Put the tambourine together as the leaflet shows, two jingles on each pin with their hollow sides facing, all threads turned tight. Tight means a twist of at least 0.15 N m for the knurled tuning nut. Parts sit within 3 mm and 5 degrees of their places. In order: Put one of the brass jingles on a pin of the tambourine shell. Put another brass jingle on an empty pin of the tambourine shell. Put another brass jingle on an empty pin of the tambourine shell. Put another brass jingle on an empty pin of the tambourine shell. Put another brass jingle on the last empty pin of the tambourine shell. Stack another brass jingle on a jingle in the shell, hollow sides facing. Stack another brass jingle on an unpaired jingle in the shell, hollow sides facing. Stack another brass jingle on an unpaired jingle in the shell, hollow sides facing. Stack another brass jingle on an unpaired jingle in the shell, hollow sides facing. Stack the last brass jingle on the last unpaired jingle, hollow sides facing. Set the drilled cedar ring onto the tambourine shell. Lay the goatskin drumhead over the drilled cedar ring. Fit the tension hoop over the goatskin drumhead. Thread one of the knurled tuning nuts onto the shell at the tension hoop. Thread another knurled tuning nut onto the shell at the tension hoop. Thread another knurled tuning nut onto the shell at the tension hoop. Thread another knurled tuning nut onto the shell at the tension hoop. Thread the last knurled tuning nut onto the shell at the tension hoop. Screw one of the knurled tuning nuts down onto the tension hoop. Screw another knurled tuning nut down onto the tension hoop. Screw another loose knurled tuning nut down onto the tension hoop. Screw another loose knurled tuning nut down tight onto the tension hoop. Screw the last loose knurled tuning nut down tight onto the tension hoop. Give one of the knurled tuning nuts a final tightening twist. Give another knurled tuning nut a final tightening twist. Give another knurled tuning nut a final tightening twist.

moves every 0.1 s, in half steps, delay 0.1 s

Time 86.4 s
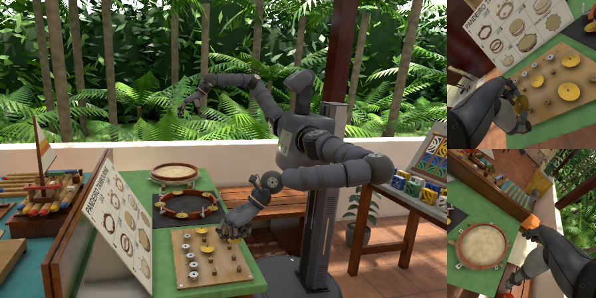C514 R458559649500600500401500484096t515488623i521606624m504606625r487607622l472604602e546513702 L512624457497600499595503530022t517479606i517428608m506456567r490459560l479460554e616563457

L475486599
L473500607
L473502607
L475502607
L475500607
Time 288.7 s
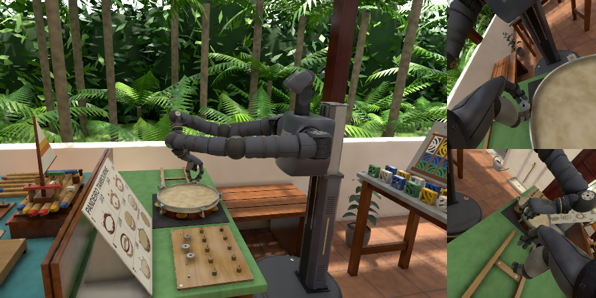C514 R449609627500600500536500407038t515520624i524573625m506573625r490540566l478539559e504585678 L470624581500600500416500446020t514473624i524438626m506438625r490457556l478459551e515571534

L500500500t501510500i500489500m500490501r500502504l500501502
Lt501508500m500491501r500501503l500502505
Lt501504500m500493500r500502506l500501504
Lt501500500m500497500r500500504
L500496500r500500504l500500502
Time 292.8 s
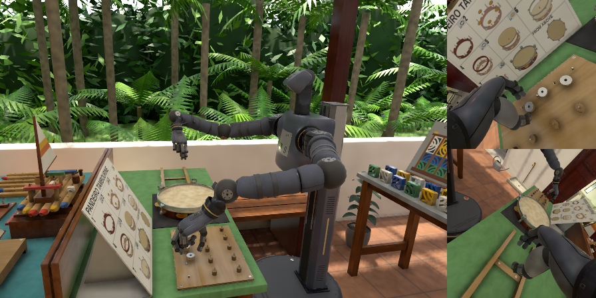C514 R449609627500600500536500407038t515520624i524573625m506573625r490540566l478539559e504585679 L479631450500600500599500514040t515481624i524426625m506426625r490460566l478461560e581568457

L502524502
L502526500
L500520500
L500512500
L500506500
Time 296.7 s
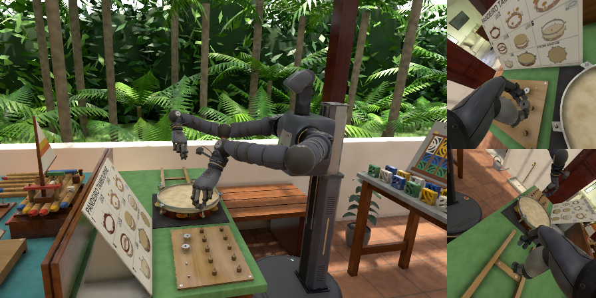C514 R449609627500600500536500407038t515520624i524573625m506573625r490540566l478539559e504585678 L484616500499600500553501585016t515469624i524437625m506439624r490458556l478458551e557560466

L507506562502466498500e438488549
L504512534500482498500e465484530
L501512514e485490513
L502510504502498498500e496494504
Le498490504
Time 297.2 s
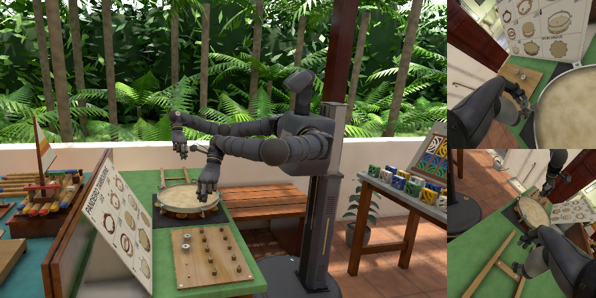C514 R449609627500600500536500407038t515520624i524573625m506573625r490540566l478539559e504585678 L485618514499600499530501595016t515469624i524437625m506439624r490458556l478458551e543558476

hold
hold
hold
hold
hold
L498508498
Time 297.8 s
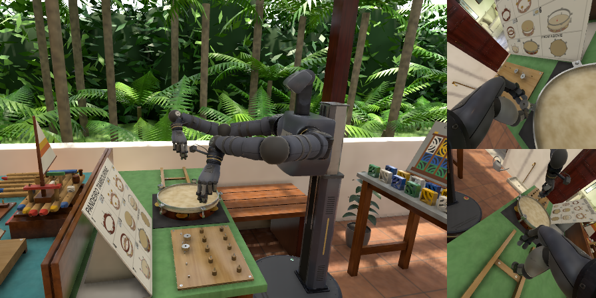C514 R449609627500600500536500407038t515520624i524573625m506573625r490540566l478539559e504585679 L485618514500600500529500596016t515469624i524437625m506439624r490458556l478458551e542557477

L498514498
L498516498
L500514500
L500510500
L500508500
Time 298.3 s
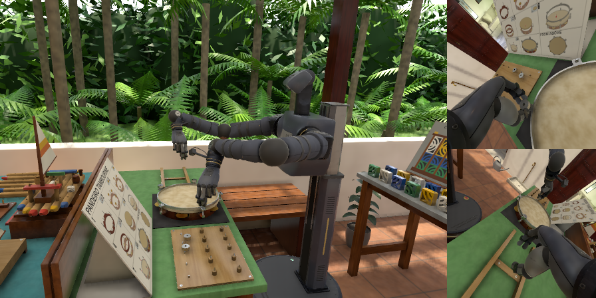C514 R449609627500600500536500407038t515520624i524573625m506573625r490540566l478539559e504585679 L485622514500600500529500596016t515469624i524437625m506439624r490458556l478458551e542558477

L500508500
L500508500
L500506500
L502506500
hold
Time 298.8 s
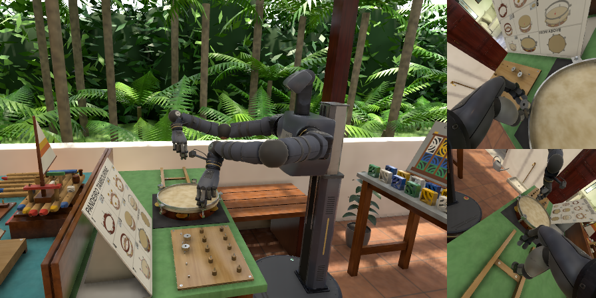C514 R449609627500600500536500407038t515520624i524573625m506573625r490540566l478539559e504585679 L485624514500600500529500596016t515469624i524438625m506439624r490458556l478458551e542560477

hold
L500502500500512500500
L500502500500526500500
L500502498500544500500
L500502498500564500500e548492462
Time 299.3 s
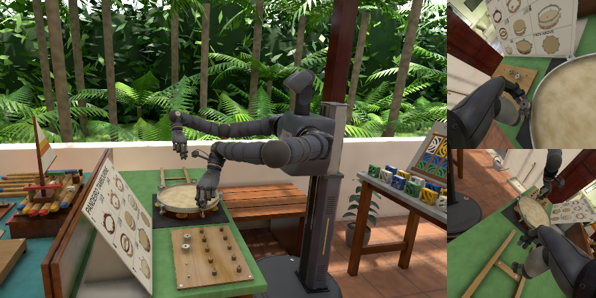C514 R449609627500600500536500407038t515520624i524573625m506573625r490540566l478539559e504585679 L485624514500600500542500591016t515469624i524437625m506439624r490458556l478458551e544560475

L500502500500586500500i498510497m500504499r500499500
L500502500500600500500
L500504500500608500500e586504452
L500504500500608500500
L500502500502596500500e561496475
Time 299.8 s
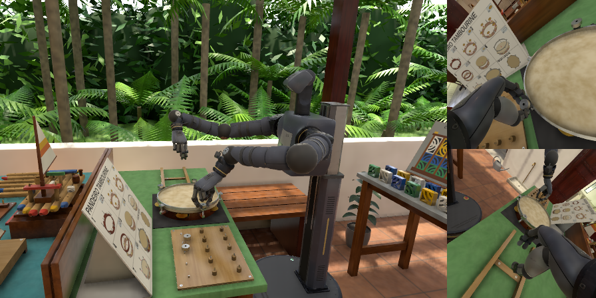C514 R449609627500600500536500407038t515520624i524573625m506573625r490540566l478539559e504585678 L485624514500600500596500527016t515469624i524437625m506439624r490457556l478458551e561559464

L502504500502582500500
L502504502502576500500
L502504502500572500500
L502504500500570500500
L500504502500568498500
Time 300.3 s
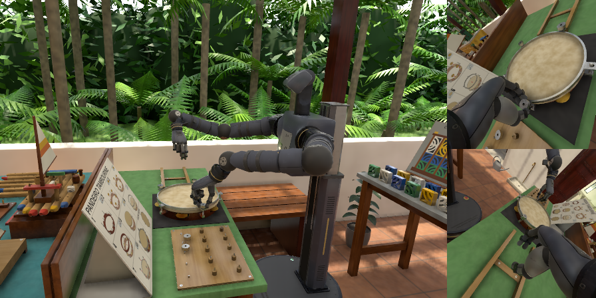C514 R449609627500600500536500407038t515520624i524573625m506573625r490540566l478539559e504585679 L485624514500600499589500455016t515469624i524437625m506439625r490457556l478458551e571559460

L500504502502570498500e480502507
L502502502502572500500
L502502502500576500500
L502504502500588498500
L502504502500600498500e424516537
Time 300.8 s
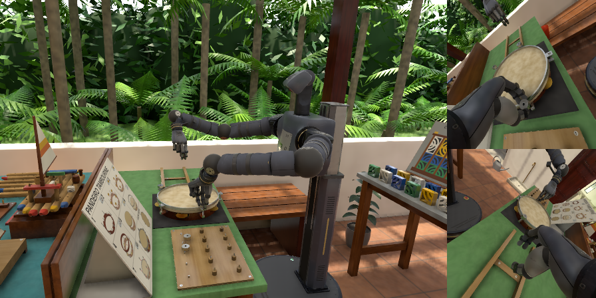C514 R449609627500600500536500407038t515520624i524573625m506573625r490540566l478539559e504585679 L484624514500600499541499409016t515469624i524437625m506439625r490457556l478458551e565561462

L502504502500608498500
L504502502500610498500
R500500500 L504502502500610498500e413508564
L504504502500608498500
L504502502500590498500e441496557
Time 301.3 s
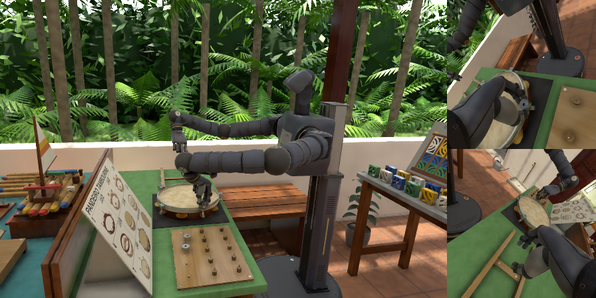C514 R449609627500600500536500407038t515520624i524573625m506573625r490540566l478539559e504585679 L484624514499600500445499416016t515469624i524437625m506439624r490457556l478458551e544565474

L504502502500566498500
L504502500498538498500
hold
L504502500500504498500
hold
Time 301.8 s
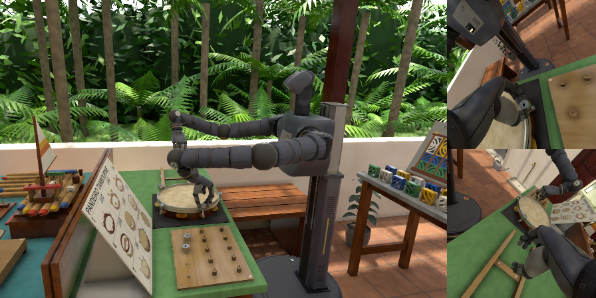C514 R449609627500600500536500407038t515520624i524573625m506573625r490540566l478539559e504585678 L484624514500600500416500445016t515470624i524438625m506440624r490457556l478458551e535564483

hold
L500500500500500500500
hold
L502500500
hold
L500500500
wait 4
Lt501492498i499505499m500502499
Lt500499500i500501500m500501500
Lt500501500i500499500m500499500
Lt500503500i500497500m500497500
Lt500503500i500496500m500496500
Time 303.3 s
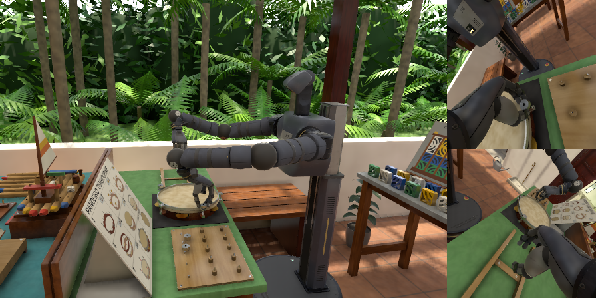C514 R449609627500600500536500407038t515520624i524573625m506573625r490540566l478539559e504585678 L484624514500600500416500446018t515471625i524437626m506439625r490457556l478458551e535565484

Lt500507500i500492500m500491500r500501502l500501501
Lt500508500i500491500m500490501r500502504l501503503
Lm500492501r500501503l500501504
Lr500501506l500501503
Ll500499504
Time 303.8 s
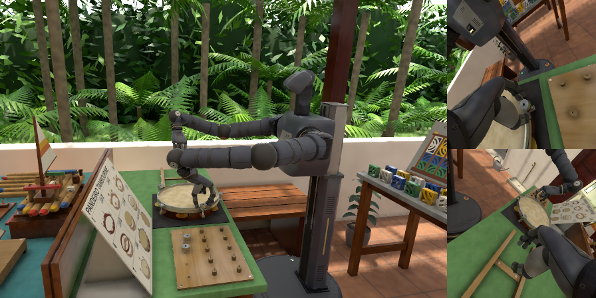C514 R449609627500600500536500407038t515520624i524573625m506573625r490540566l478539559e504585678 L484624514500600500416500446038t515480624i524426626m506427625r490459559l478460554e535565484

Lr500501505l501501504
Lr500500502l501501504
L502490500r500500502
L504476500
L502468494500490500500
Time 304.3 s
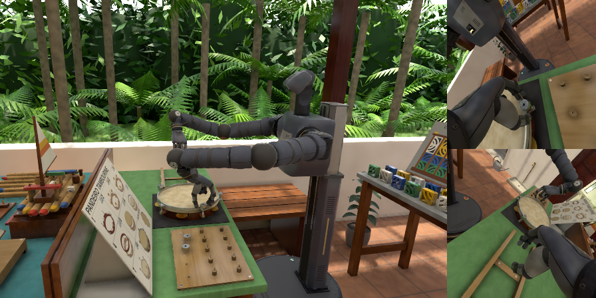C514 R449609627500600500536500407038t515520624i524573625m506573625r490540566l478539559e504585678 L484623514500600500416500446040t515481624i524425626m506426626r490460565l479461559e535564484

L497472482500474500500
L493482470500458500500
L492494462500444500500e534496468
L492500456500434500500e540496462
L492500454500432500500
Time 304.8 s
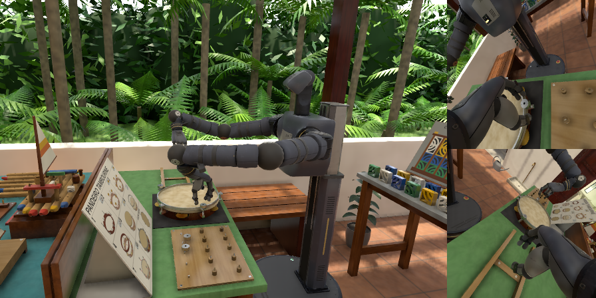C514 R449609627500600500536500407038t515520624i524573625m506573625r490540566l478539559e504585678 L483617509500600500436500423040t515481624i524425626m506426626r490460566l479461560e540562478

L490500455500434500500
L490502455500434500500
L490502455500432500500
L492502456500432502500e556496465
L492502456500434502500e556494469
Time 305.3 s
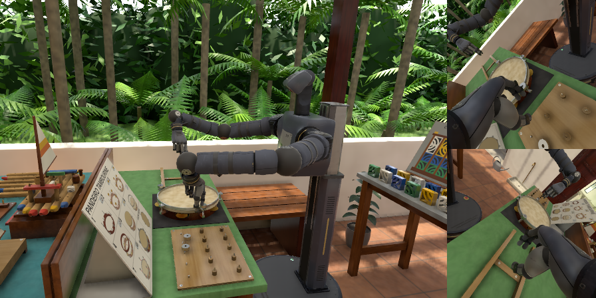C514 R449609627500600500536500407038t515520624i524573625m506573625r490540566l478539559e504585678 L481618496501600500495500400040t515481624i524425626m506426626r490460566l479461560e553563468

L490500455500434500500e551494474
L490500455500432500500e549496476
L490500455500432500500e553494478
L492502456500432500500
L492502456500434500500
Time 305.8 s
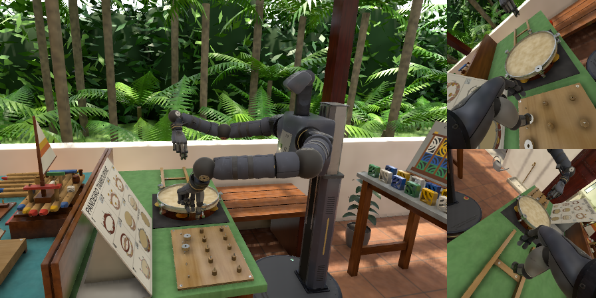C514 R449609627500600500536500407038t515520624i524573625m506573625r490540566l478539559e504585678 L478618484501600500556500417040t515481624i524425626m506426626r490460566l479461560e566562461

L490500455500434502500
L490500455498432500500
L490500455500432500500e522482495
L490502457500432500500
L492504462500434500500
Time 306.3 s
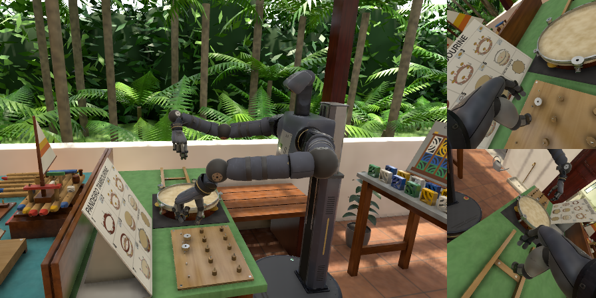C514 R449609627500600500536500407038t515520624i524573625m506573625r490540566l478539559e504585678 L475619472500600500594500467040t515481624i524425626m506426626r490460566l479461560e575560458

L493510468500436500500
L495524474500450500500
L495546480498476500500
L497556488498494500500
L498544494
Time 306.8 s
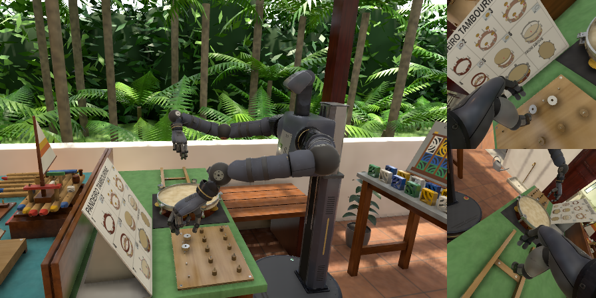C514 R449609627500600500536500407038t515520624i524573625m506573625r490540566l478539559e504585678 L473624463500600500599500513040t515481624i524425626m506426626r490460566l479461560e575558458

L500526498
hold
L502502502
L500500502
hold
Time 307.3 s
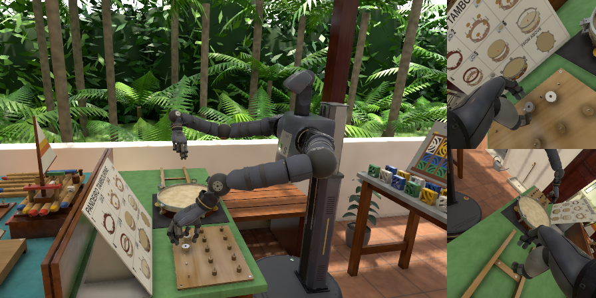C514 R449609627500600500536500407038t515520624i524573625m506573625r490540566l478539559e504585678 L473631462500600500599500514040t515481624i524425626m506426626r490460566l479461560e574560459

hold
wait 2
L502510500
L502522500
L502526500
L502520500e494500502
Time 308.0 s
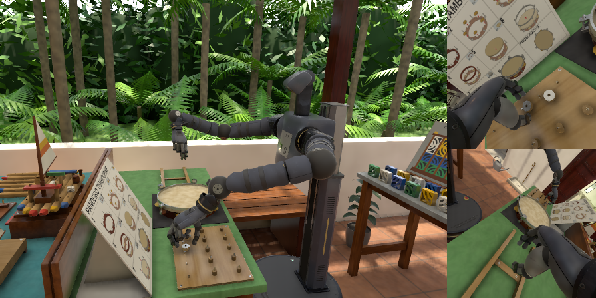C514 R449609627500600500536500407038t515520624i524573625m506573625r490540566l478539559e504585678 L473635463500600500599500514040t515481624i524425626m506426626r490460566l479461560e573562459

L500512500
hold
hold
hold
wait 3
Lt500491500i500510500m501509500
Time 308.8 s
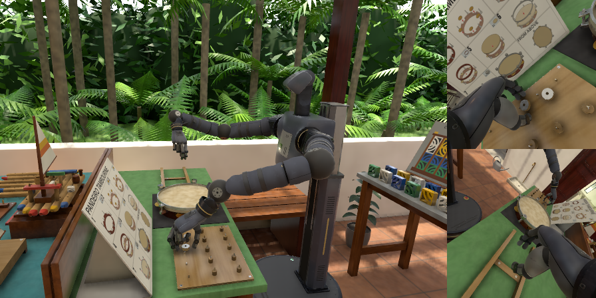C514 R449609627500600500536500407038t515520624i524573625m506573625r490540566l478539559e504585678 L473636463500600500599500514040t515481624i524425626m506426626r490460566l479461560e573561459

Lt500488500i500513500m501512500
Lt500488500i500513500m500512500
Lt500496500
Lt501498499i499503499m500501499
Lt502491497i499505498m500503498r500500498l500500498
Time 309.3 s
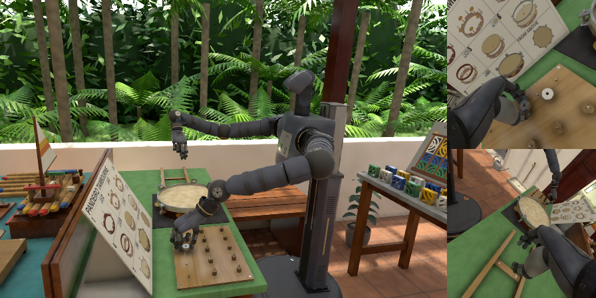C514 R449609627500600500536500407038t515520624i524573625m506573625r490540566l478539559e504585678 L473636463500600500599500514019t514472625i524438626m506439626r490460566l479461560e573561459

Lt502484495i499507497m500505497r500500497
Lt502483495i499508497m500506497r500500497l501500497
Lt502483495i498510497m499508497r500500497
Lr500500497l501499497
Lr500500497
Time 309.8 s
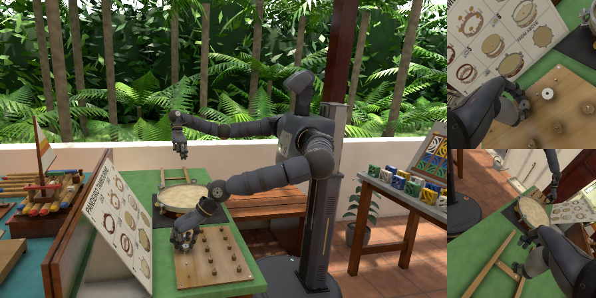C514 R449609627500600500536500407038t515520624i524573625m506573625r490540566l478539559e504585678 L473636463500600500599500514016t515470624i524438626m506439625r490460562l479461556e573561459

Lm500507497r500500497l500500498
Lt501483495r500500497l500500498
L500492500
L500480500
L502458500r499499498l500499499
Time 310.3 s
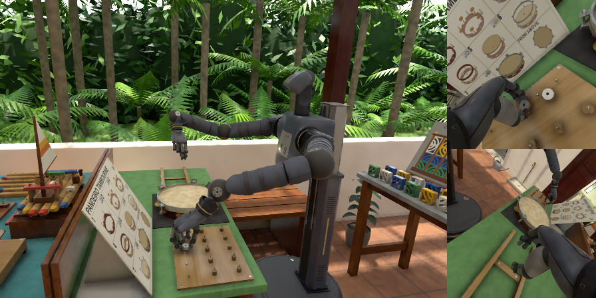C514 R449609627500600500536500407038t515520624i524573625m506573625r490540566l478539559e504585678 L473635462500600500599500514016t514470624i524438626m506439625r491460558l479460553e573561459

L502434502
L503422514502498500500
L510426537502494500500r500498499l500499499
L519446561500490500500e516476499
L526474583498486500500
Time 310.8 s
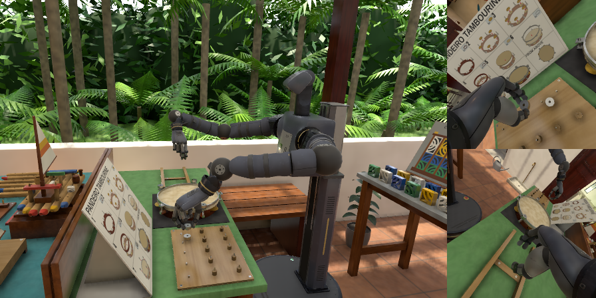C514 R449609627500600500536500407038t515520624i524573625m506573625r490540566l478539559e504585678 L475618468499600501599500517016t514470624i524438626m506439625r490458556l478459551e577558458

L528494597500484500500
L529502599500484498500
L529502599500482498500
L529500599502482500500e467482513
L529498599502484500500e457478518
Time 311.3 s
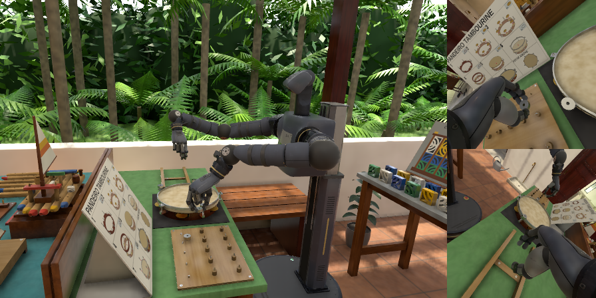C514 R449609627500600500536500407038t515520624i524573625m506573625r490540566l478539559e504585678 L484616497499600500594501533016t514470624i524438626m506439625r490458556l478458551e574553460

L529498599500484498500e445480523
L529500599500484498500e437480529
L529500599502484500500e432476537
L531500600502482500500e424476549
L531498600500482500500e419478554
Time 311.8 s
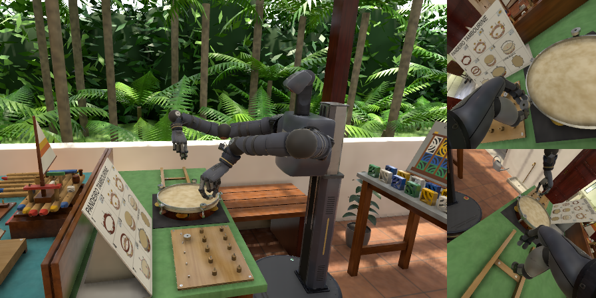C514 R449609627500600500536500407038t515520624i524573625m506573625r490540566l478539559e504585678 L491616521499600500589500546016t514470624i524438626m506439625r490458556l478458551e560548466

L530500597500484498500e417480566
L528500597500484498500i498511497m500506498e419480572
L526500589500486500500e426486577
L522498577500488500500e441492569
L517502555502490500500e457500556
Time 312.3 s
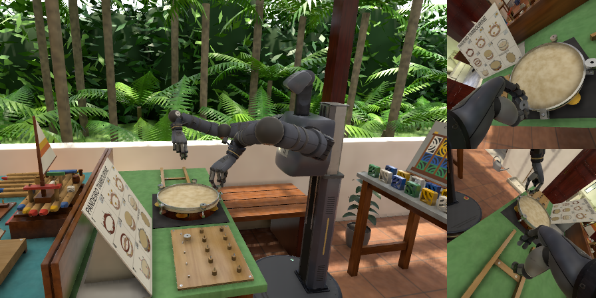C514 R449609627500600500536500407038t515520624i524573625m506573625r490540566l478539559e504585678 L499616547499600499581501558016t514470624i524439626m506439625r490458556l478458551e539543485

L511512531t503485495i498510496e474506533
L505514512502498498500
L502508502
L500502500500500500500
hold
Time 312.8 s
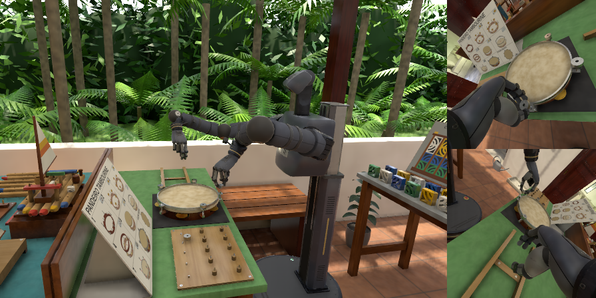C514 R449609627500600500536500407038t515520624i524573625m506573625r490540566l478539559e504585678 L501618553500600501579500562016t514470624i524439626m506439625r490458556l478458551e532544493

Lt502483495
hold
L500500500
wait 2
L502506500
L502514498
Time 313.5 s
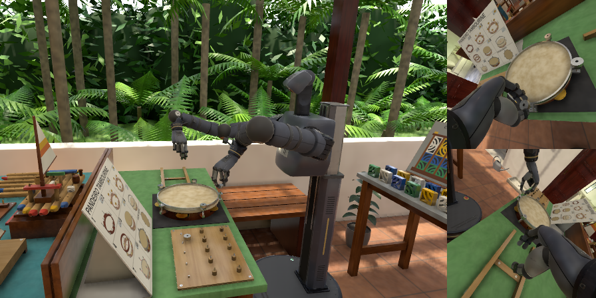C514 R449609627500600500536500407038t515520624i524573625m506573625r490540566l478539559e504585678 L501618553500600500579500562016t514470624i524439626m506439625r490458556l478458551e532544493

L502516498
L500514498
L500510500
L500508500
L500508500
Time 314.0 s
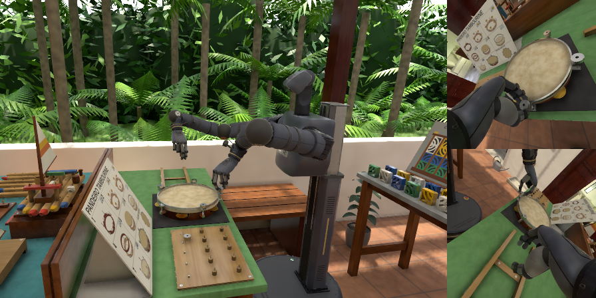C514 R449609627500600500536500407038t515520624i524573625m506573625r490540566l478539559e504585678 L501622553500600500579500561016t514470624i524439626m506439625r490458556l478458551e531546493

L500508500
L502506500
L502506500
hold
hold
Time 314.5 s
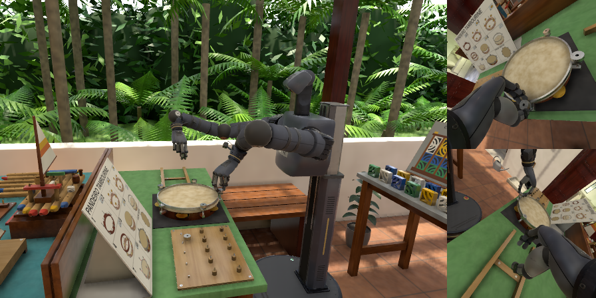C514 R449609627500600500536500407038t515520624i524573625m506573625r490540566l478539559e504585678 L501623553500600500579500562016t514469624i524439626m506439625r490458556l478458551e531547493

Li497511496
hold
L502502500500502500500
L502502500500512500500
L502502500500524498500
L502502500500544498500e525494469
L500502500500564500500
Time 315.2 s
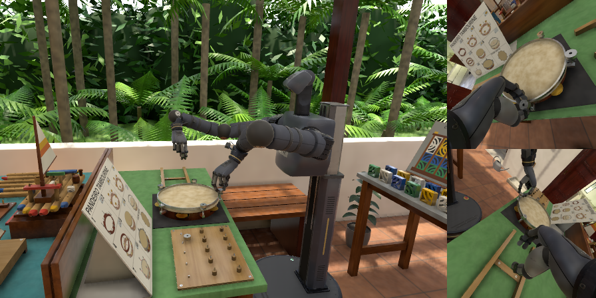C514 R449609627500600500536500407038t515520624i524573625m506573625r490540566l478539559e504585678 L501623553500600500586500551016t514469624i523438625m506439625r490458556l478458551e532547491

L502502500500586500500e561498433
L502502500500600500500
L502504500502602500500e575502435
L504504500502598498500
L504502502500582500500e541474478
